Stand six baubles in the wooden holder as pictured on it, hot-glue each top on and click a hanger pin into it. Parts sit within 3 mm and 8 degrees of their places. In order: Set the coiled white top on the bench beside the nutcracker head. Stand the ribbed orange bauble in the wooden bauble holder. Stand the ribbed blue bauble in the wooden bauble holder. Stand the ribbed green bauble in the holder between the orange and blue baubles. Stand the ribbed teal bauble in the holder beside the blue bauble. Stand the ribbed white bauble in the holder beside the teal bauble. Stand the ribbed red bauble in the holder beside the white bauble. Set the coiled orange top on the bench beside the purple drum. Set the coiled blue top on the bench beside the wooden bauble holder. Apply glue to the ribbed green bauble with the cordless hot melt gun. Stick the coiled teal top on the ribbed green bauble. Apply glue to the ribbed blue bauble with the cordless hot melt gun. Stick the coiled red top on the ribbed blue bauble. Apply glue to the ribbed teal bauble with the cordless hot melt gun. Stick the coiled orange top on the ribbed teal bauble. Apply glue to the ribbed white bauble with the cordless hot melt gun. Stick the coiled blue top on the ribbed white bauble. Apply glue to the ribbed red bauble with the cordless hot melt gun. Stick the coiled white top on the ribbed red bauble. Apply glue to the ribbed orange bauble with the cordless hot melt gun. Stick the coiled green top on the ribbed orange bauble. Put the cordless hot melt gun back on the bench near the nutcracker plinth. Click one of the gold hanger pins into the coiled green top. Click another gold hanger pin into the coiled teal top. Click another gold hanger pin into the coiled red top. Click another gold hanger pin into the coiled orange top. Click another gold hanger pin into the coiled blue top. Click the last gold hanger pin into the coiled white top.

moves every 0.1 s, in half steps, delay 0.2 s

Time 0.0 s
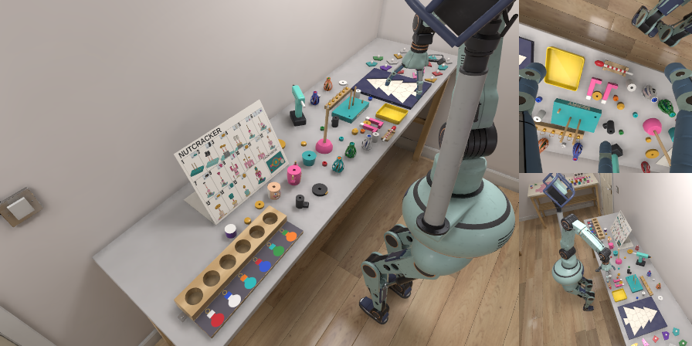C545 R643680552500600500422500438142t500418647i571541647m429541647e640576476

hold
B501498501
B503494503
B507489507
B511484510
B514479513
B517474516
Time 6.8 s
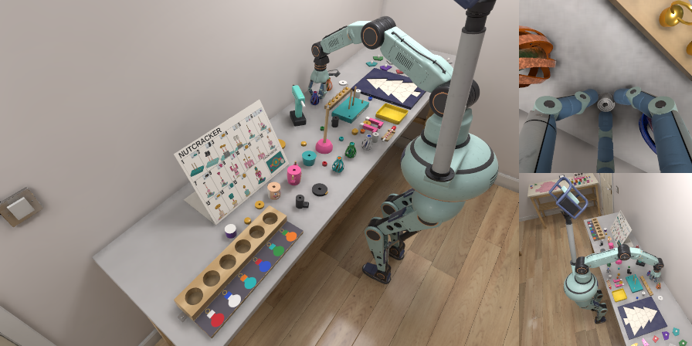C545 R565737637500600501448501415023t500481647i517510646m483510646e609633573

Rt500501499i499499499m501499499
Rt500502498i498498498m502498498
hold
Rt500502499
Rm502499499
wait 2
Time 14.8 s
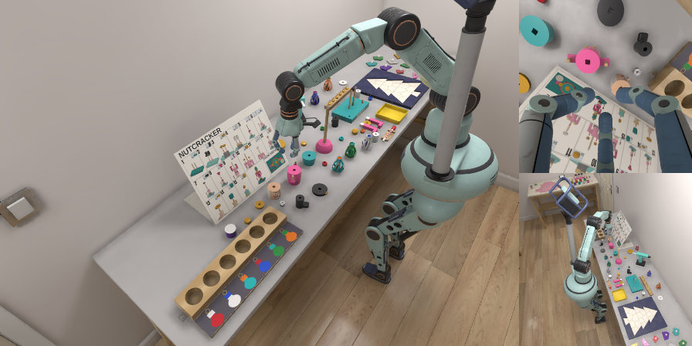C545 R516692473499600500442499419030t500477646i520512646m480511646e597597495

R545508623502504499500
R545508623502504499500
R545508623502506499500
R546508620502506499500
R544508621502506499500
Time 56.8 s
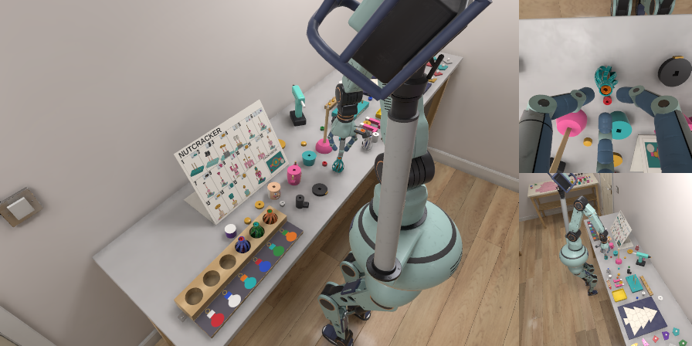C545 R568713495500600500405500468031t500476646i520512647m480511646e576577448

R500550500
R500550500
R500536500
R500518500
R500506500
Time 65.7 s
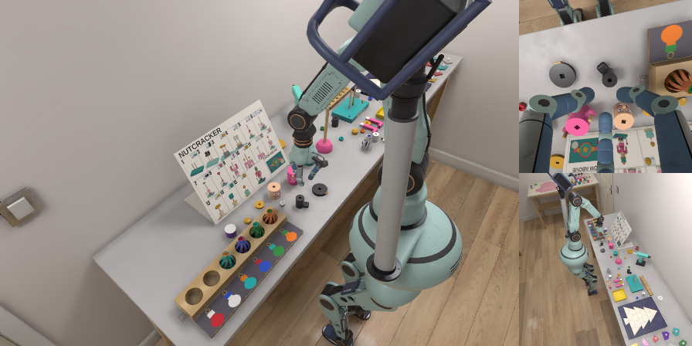C545 R530705453503600495401502484031t500476647i520512647m480512646e573573429

R595504593502506499500
R595504593502508499500
R598504596502508499500
R600504595504506498500
R598504596504506498500
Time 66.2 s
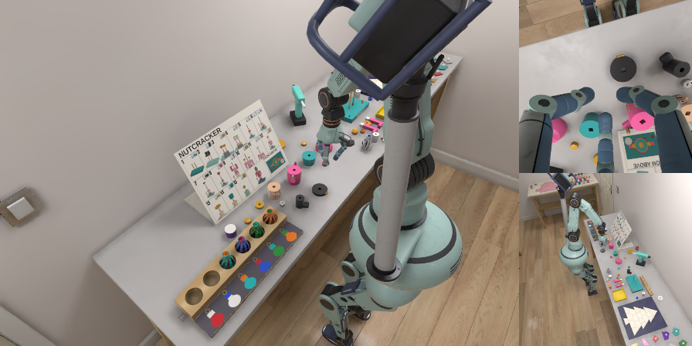C545 R553705476502600495401501489031t500476647i520512647m480512646e577573434

R598504596504506498500
R597504594504506500500
R598504596506506499500
R597506594506506499500
R592512588504506498500
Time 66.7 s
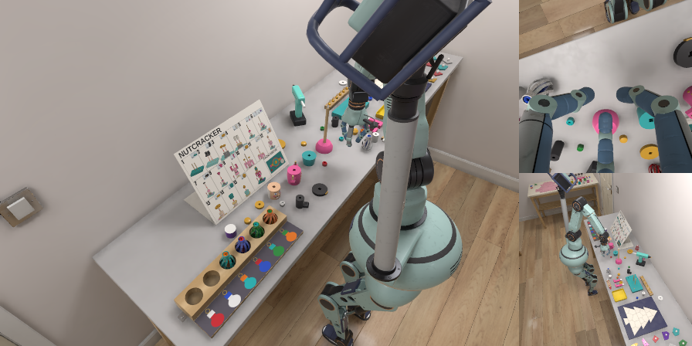C545 R582706504500600497400500496031t500476647i520512647m480512646e581577450

R580520578504506498500
R556530557504506498500
R532532533
R517522516
hold
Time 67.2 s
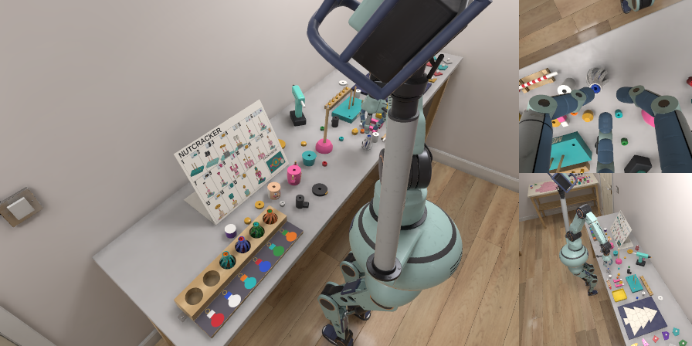C545 R602709524500600499400500501031t500476647i520512647m480512646e589585466

R500502500502500499500
hold
hold
R499526503
R499548503
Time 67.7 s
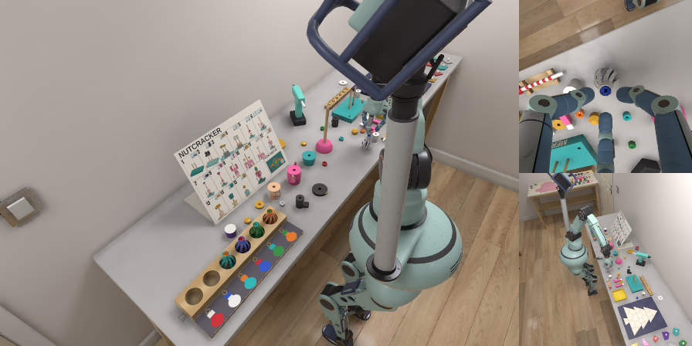C545 R605713527501600500400501502031t500476647i520512647m480512646e590587469

R499548503
R500536500
R499520498
hold
hold
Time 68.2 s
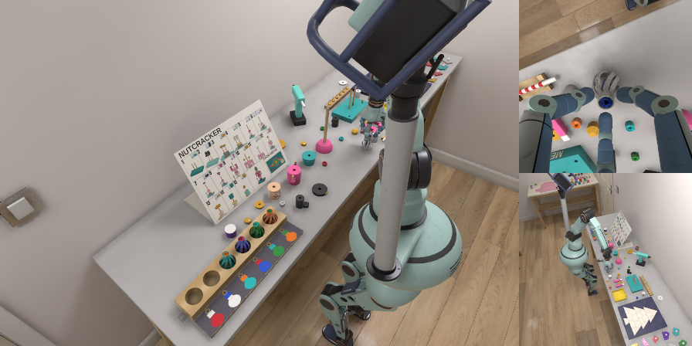C545 R605722527501600500400501502031t500476647i520512647m480512646e591591475

hold
Rt500505500i495497500m504498500
hold
Rt500505500m504498500
Rt500505500i495497500m504498500
Rt500505500i495497500m504498500
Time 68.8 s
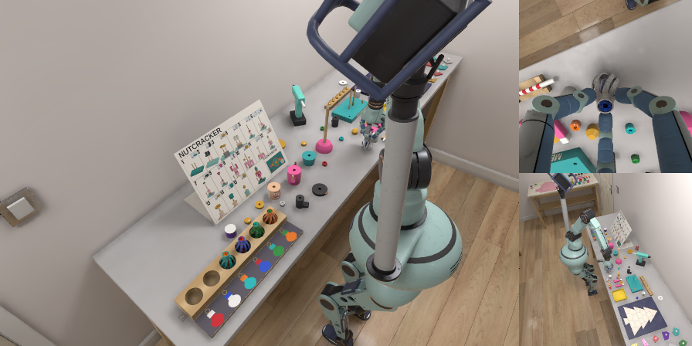C545 R605723527501600500400501502025t500480647i517510647m482510646e591592475

Rt500505500i495497500m504498500
Rt500502499i496498498m503498499
R500502500
hold
Ri497498498
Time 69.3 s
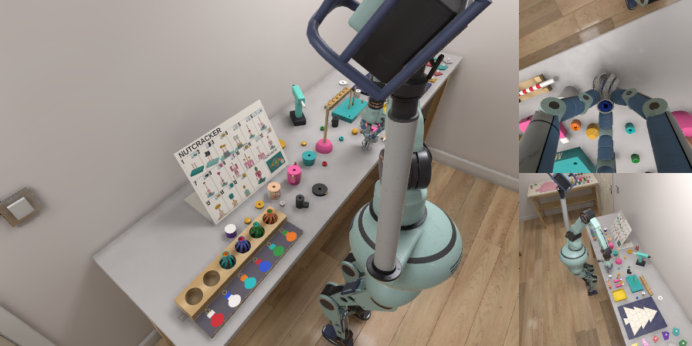C545 R605723527501600500400501502017t500484647i514508648m485509647e591592475

hold
hold
R493472495
R479446486
R451444465
R420458444
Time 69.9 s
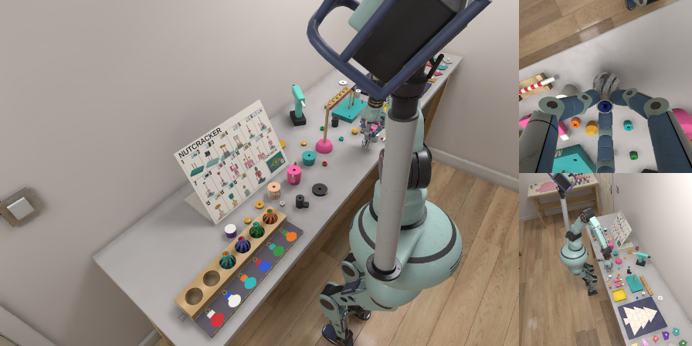C545 R604719526501600500400501502017t500483647i514508647m485509647e591590474

R400472432
R397482429
R396484427
R395484426499500503500
R394484424
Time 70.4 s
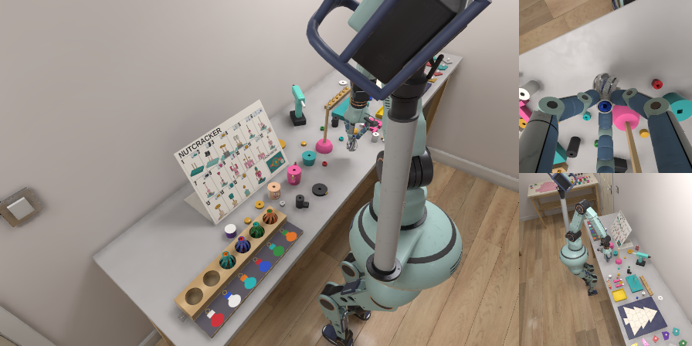C545 R581710510501600501400501502017t500483647i514508647m485509647e581580457

R397486425
R398486424
R399484421
R399484417
R401484416
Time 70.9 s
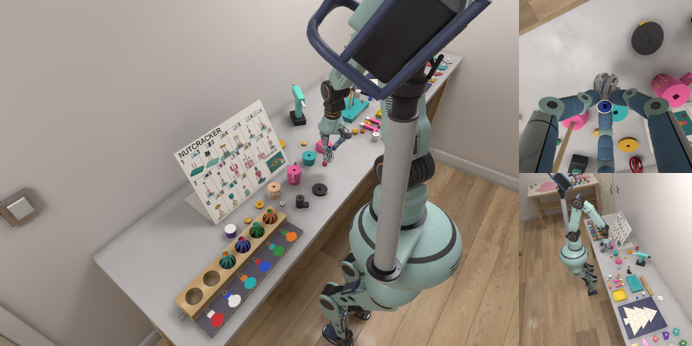C545 R556706492501600501400501502017t500483647i514508647m485509647e575575441

R405486416i498499499m502499498
R406486413
R407484410
R409484409
R410484407
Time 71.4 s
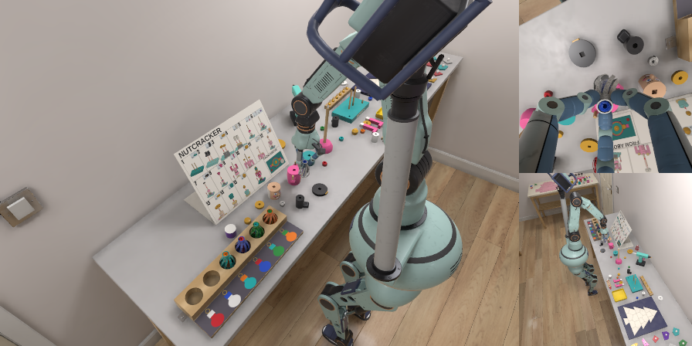C545 R528702466501600501400501502017t500483647i514508647m485509646e573573431

R412486406
R412486403
R416486401
R418484400
R419484402
